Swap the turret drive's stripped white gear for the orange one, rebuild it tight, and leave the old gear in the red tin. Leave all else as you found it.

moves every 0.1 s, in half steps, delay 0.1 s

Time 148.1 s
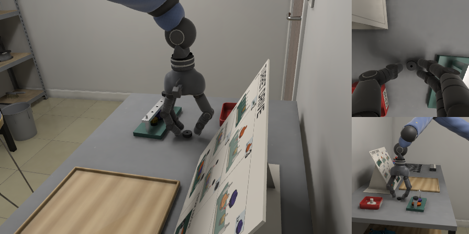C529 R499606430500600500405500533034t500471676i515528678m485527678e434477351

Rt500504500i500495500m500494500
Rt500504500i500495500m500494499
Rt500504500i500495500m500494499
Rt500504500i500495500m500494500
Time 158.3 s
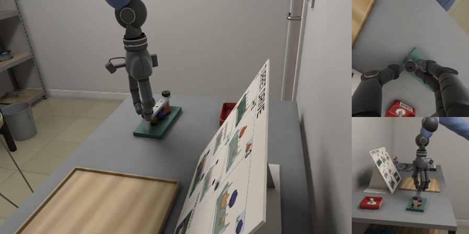C529 R470591435500600500452500588026t500475676i515524678m485524678e427472340

R499496504500400500500e491478511
R497498503500400500500
R496498505498400499500
R497498503498400499500e490478515
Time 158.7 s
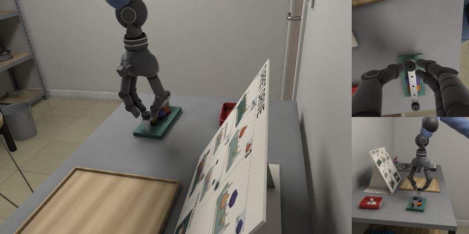C529 R470591435500600500406500534027t500474677i515524678m485524678e425467343

R497496503500400500500
R497496501499398502500e488476514
R497496501500398500500
R497498503500396500500e489474517
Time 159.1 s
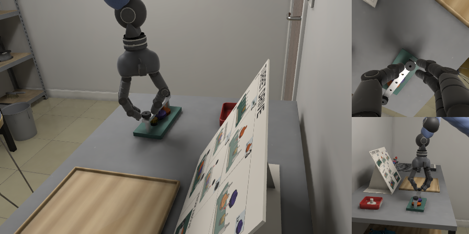C529 R470591435500600500407500462027t500474677i515524678m485524678e422462346

R497498503500396500500
R497496503500394500500e485474520
R496498500500394500500
R496496500500396500500
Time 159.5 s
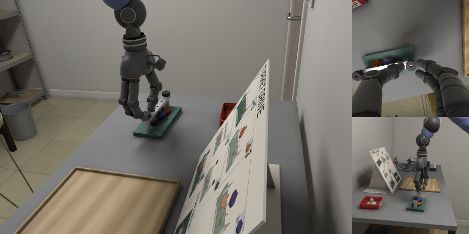C529 R470591436500600500459500409027t500474677i515524678m485524678e419455350

R496498500500396500500e487474521
R498498499500396500500
R497498501500396500500
R497500501499394502500e487478527
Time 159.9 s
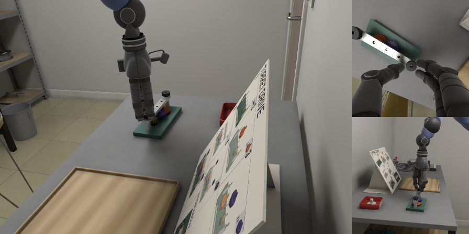C529 R470591435500600500532500405027t500474677i515524678m485524678e415450354

R498498499498394499500
R498498499500396500500
R496498499500400500500t500504500i500497500m500496500
R498500499500432500500t500506500i500496500m500494500
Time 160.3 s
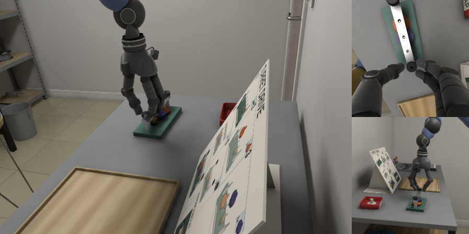C529 R469592435500600500589500453027t500474677i515524678m485524678e412444360

R499498502500472500500i500496500e504504501
Rt500506500i500501500m500494500
R497498501500500500500t500502499i500499500m500498499
Rt500506497i500496498m500496498
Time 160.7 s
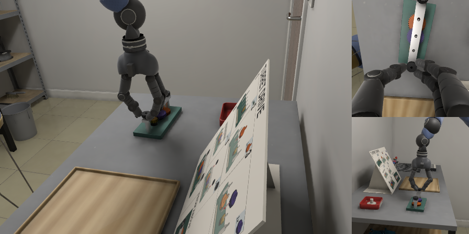C529 R470592435500600500596500473018t500480677i515522678m485518679e411444360

Rt500510496i500492498m500493497
R499496502500506500500t500508497i500494498e510512491
R499496504500538500500e537552452
R499496504500576500500t500508497i500494498e552580430
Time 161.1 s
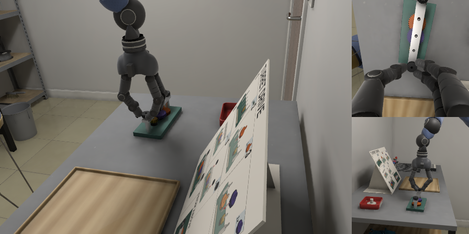C529 R469592435500600500595500470016t500481676i515521678m485518678e414448356

R499498504500598500500t500509497i500493498m500493498
R499496504498604499500t500511496i500492498m500492497
R498496506498606499500
R499496504501604498500
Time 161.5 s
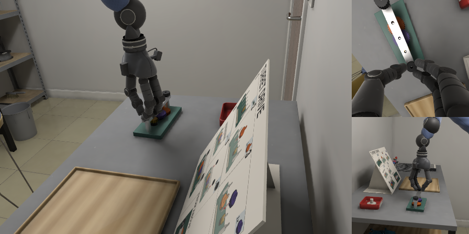C529 R470592435500600500554500416015t500481676i515520678m485517678e421459348

R499496502501604498500i500492497e516530483
R499496502500604500500
R499496502500604500500
R497496501500604500500e514530486
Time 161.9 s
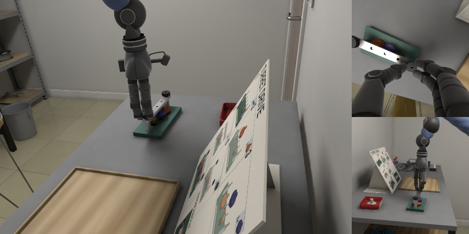C529 R470592436500600500482500402015t500481676i515520678m485517677e424465344

R497496501500604500500
R497496501500604500500
R497496501500600500500e513528488
R496496500498596499500e508514497
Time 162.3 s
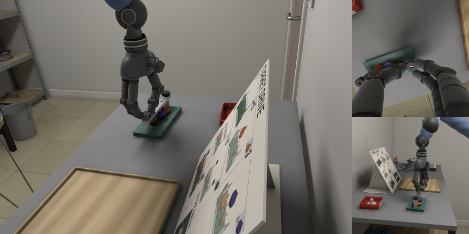C529 R471592435500600501420500441015t500480677i515520677m485516677e426470341

R495496502498594499500i500493498m500495498e504506501
R495496502500596500500
R496496500500600500500e511522489
R497496501500602500500
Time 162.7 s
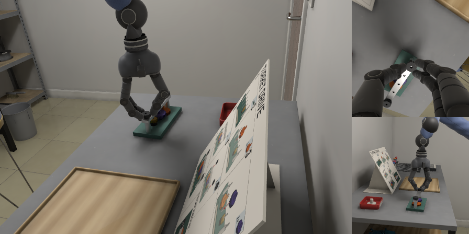C529 R471592435500600500400500506015t500480677i515519678m485516677e427473340

R497496501500602500500
R495496502500602500500e510526491
R495496502500600500500
R495496502501600498500
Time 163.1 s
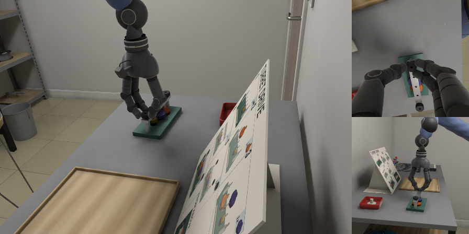C529 R471592435500600500430500572015t500480677i515519678m485516677e429478338

R497496503501600498500e510524491
R497496503500598500500
R496496505500598500500e509520495
R496496505500598500500
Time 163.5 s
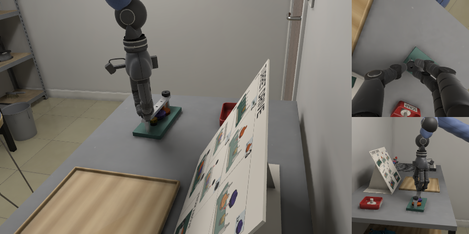C529 R470592434500600500494500600015t500480677i515519678m485516677e431482336

R496496505501598498500
R496496505501598498500e507522492
R496496505501596498500e501506498
R498496506500594500500e494484504
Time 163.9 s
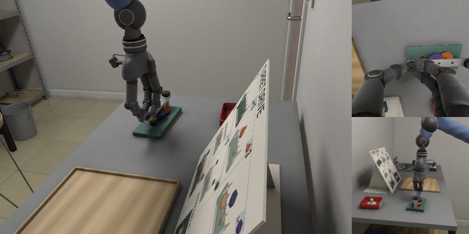C529 R470592434500600500561500579015t500480677i515519678m485516677e432485335

R498496506500572500500t500506498i500497499m500498500e493480506
R498496506501536498500t500501500i500500501m500500501e492482503
R500496506501510498500t500499500i500502500m500501500
Rt500498500i500503500m500503500
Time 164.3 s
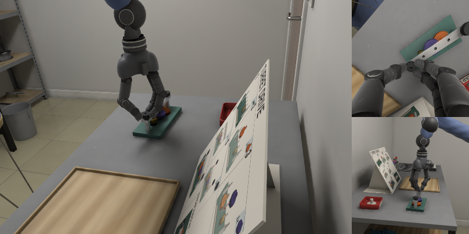C529 R470592434500600499588500548017t500479677i515520678m485517678e430481337

Rt500497499i500504499m500504499
Rt500498499i500503500m500504500
Rt500498499i500501500
R497496501500478500500e498494499
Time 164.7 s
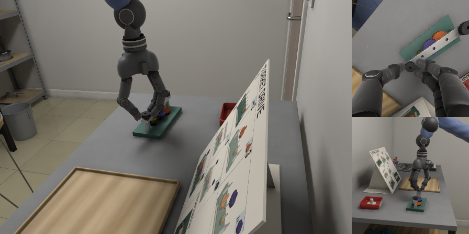C529 R470592435500600500588500548024t500475677i515523678m485520677e431481337

R498496499499442502500m500501500
R499496502499412502500m500502500e491480505
R499496502500402500500i500501500m500502500
R499494502500402500500m500502500e491478507
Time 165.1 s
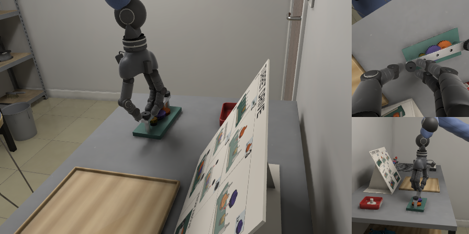C529 R470592434500600500558500582026t500474676i515523678m485522678e429477338

R499494502500402500500
R501496503500400500500e494480510
R499496502499400502500
R499496504499398502500e492478514
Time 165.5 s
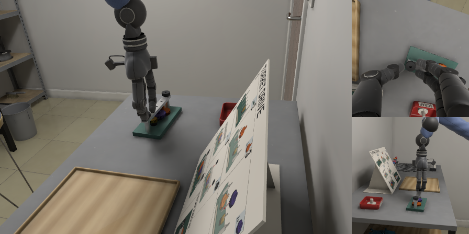C529 R470591435500600500490500600027t500474676i515524678m485523678e427472340

R499496504500396500500
R499498504500396500500e490478513
R499498504500396500500
R499498504500398500500e490476515
